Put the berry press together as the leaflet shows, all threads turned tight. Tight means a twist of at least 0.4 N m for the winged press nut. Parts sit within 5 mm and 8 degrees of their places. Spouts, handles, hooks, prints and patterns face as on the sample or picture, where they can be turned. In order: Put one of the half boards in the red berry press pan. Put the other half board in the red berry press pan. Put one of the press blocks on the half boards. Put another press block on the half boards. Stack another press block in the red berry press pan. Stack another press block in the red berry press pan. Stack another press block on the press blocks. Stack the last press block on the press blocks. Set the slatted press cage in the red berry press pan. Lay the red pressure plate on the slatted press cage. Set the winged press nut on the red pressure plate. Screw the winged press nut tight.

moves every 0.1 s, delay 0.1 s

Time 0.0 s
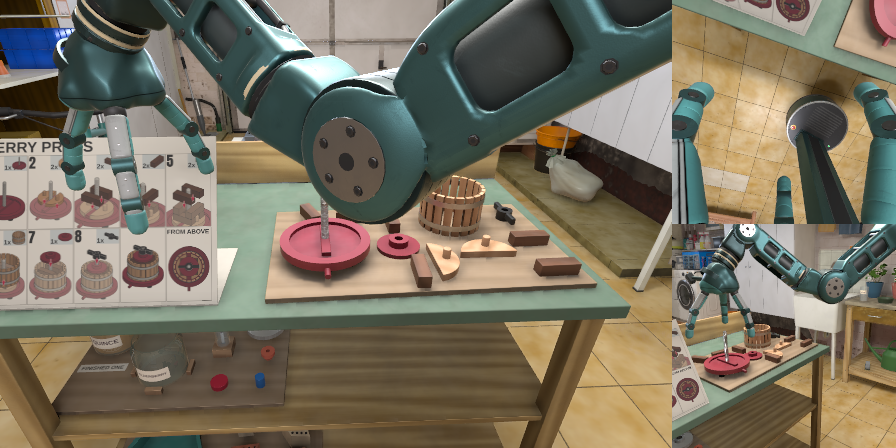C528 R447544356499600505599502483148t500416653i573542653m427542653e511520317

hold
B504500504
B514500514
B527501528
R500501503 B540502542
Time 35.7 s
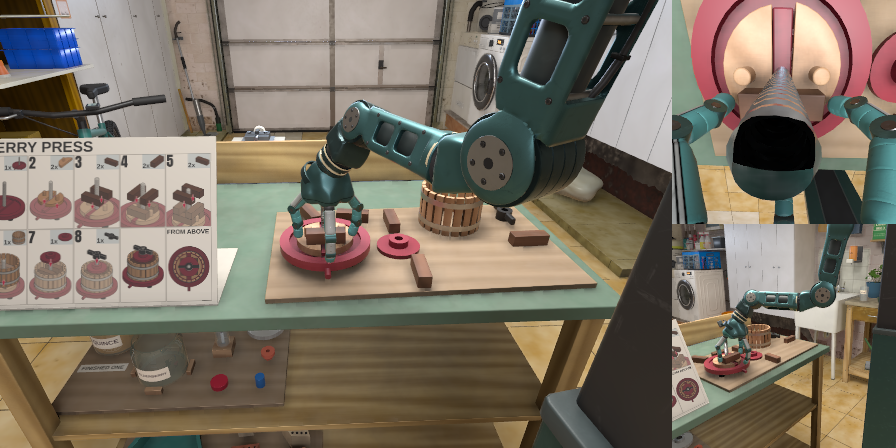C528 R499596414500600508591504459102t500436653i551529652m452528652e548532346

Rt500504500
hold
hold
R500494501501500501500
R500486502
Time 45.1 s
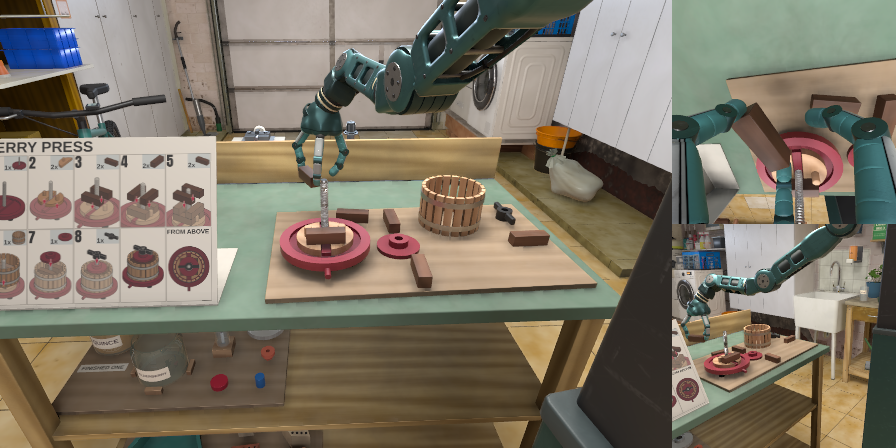C528 R493583470492600496584504445074t500449652i529517651m455526652e533522400

Rm514494498
Rm514494498
R500496499m514494498
R501491498500499500500m515494498
R501489496500496499500m515494498
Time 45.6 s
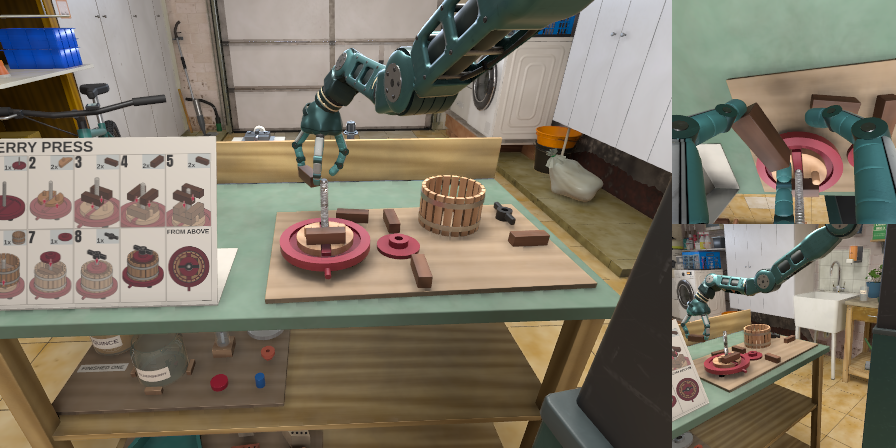C528 R493581470492600497584504445074t500449652i529517651m455526652e533523400

R501489493500492499500m515494498
R500493490499487500500m515494498
R501499487499483500500m515494498
R501502485500482500500m515494498
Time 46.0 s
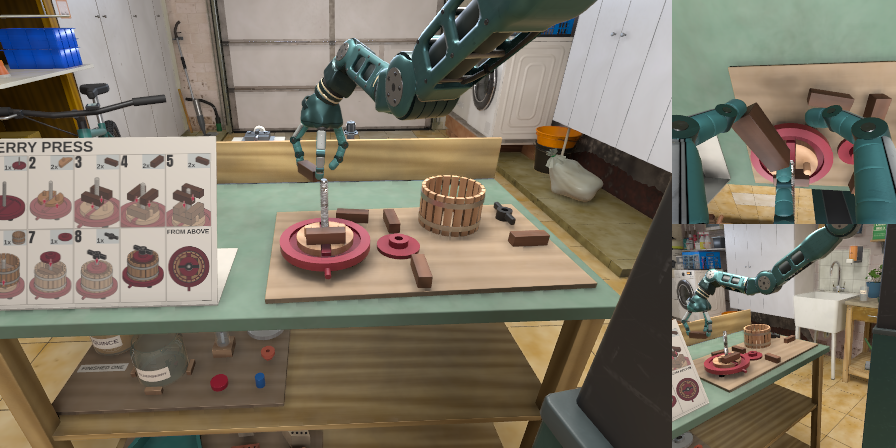C528 R493578466494600495591504459074t500449652i529517651m455526652e534524399

R501503485500481500500m515494498
R501503485500481500500m515494498
R501504485499481500500m515494498
R501504485499481500500m515494498
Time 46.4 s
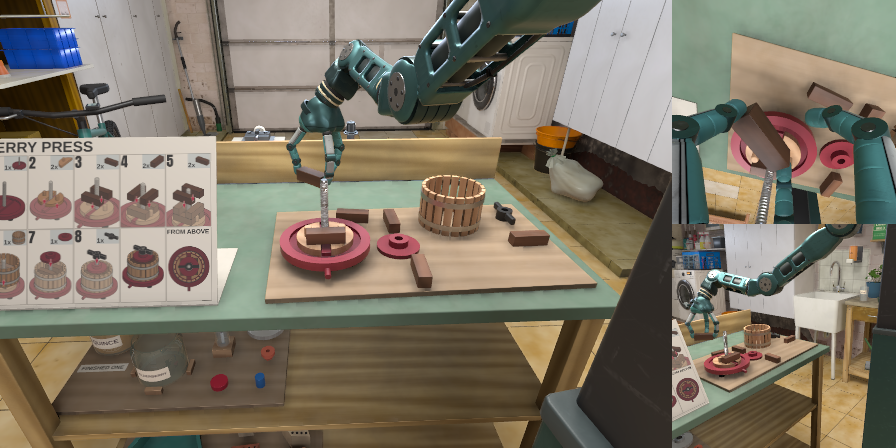C528 R494579460496600494599504486074t500449652i529517651m455526652e535525398

R501503485500481500500m515495498
R501503485500481500500m515495498
R501503485499481500500m515495498
R500503485499481500500m515495498
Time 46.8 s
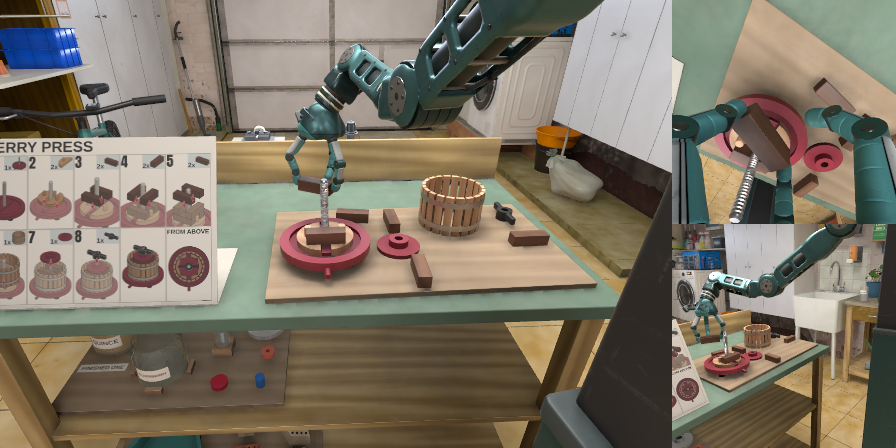C528 R494581453498600493599504516074t500449652i529517651m455526652e534526397

R500503485499481500500m515495498
R501504484499482500500m515495498
R501504485500482500500m515495498
R501508487500485500500m515495498
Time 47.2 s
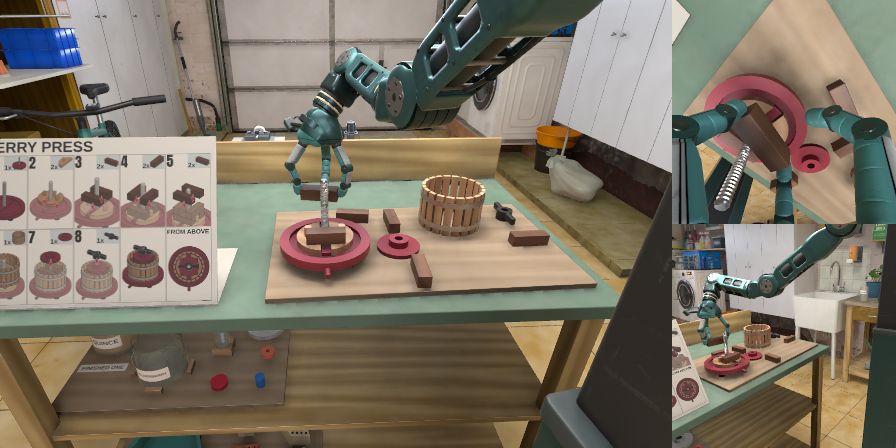C528 R495583446500600492590504543074t500449652i529517651m455526652e533527396

R501513489499489500500m515495498
R501515492499493500500m515495498
R500513496500497500500m515495498
R500508498500499500500m515495498
